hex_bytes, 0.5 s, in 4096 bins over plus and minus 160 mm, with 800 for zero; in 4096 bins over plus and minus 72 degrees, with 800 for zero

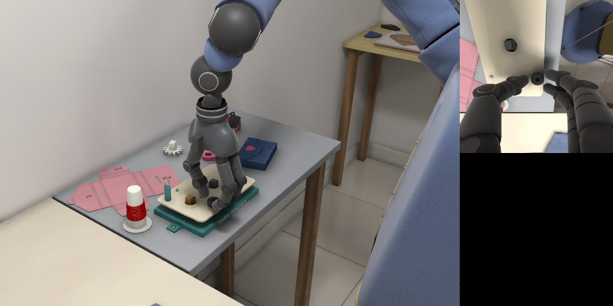R -31 582 863, 0 100 0, 77 0 -64, 29, tips 0 -26 176, 15 25 178, -15 25 178. Camera 653, 0 49 87, 100 -1 0

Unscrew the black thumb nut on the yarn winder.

8228117FB7F77F8DBCCF9800800800800800800800800800
